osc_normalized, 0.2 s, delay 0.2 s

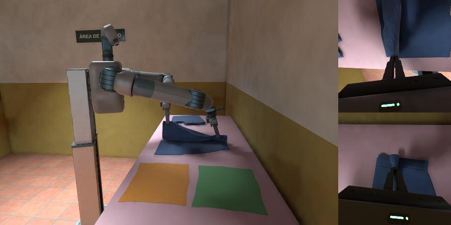R 766 -44 883, 36 13 -92, -32 -91 -25, 9. L 433 88 978, 8 24 -97, -32 -91 -25, 5. Base. Camera 108 -1348 1371, 22 95 -22, 97 -23 -2

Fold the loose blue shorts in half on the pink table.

[0.002, 0.004, -0.002, 0.000, 0.000, 0.000, 0.90, 0.002, 0.004, -0.002, 0.000, 0.000, 0.000, 0.89, -0.016, -0.046, 0.001]
